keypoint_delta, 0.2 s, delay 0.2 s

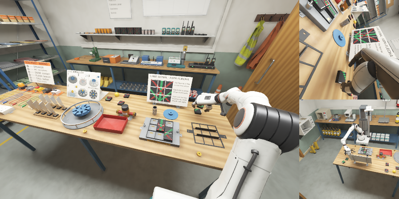R 434 573 649, 21 89 39, -86 -3 52, 47, tips 21 20 177, 21 113 178, 9 62 105, -14 57 94, -30 55 84. Base. Camera 656, 0 59 81, 100 0 0

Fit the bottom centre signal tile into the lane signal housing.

R551515590517492496516493510t500500500i500500500m500500500r500500500l500500500 B500500500
